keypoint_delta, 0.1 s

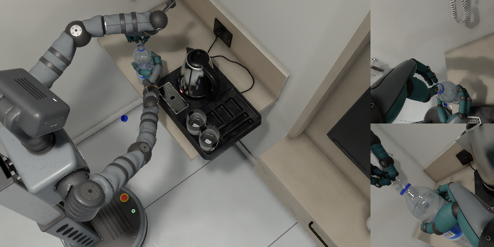R -170 1235 863, -63 12 76, 77 -1 64, 66, tips 15 6 124, 21 86 126, 4 87 126, -12 87 121, -27 87 109. L -163 1112 862, 0 100 0, 83 0 -55, 4, tips 16 -40 123, 23 -58 124, 7 -60 124, -10 -41 60, -21 -40 55. Camera 2193, 0 91 42, 100 0 0

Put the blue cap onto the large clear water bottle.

R500501500512500510489501490t502535494i499481498m500491499r500496500l500498501 L500500500496501503504501498t500501502i501502501m500503501r500500505l500501505
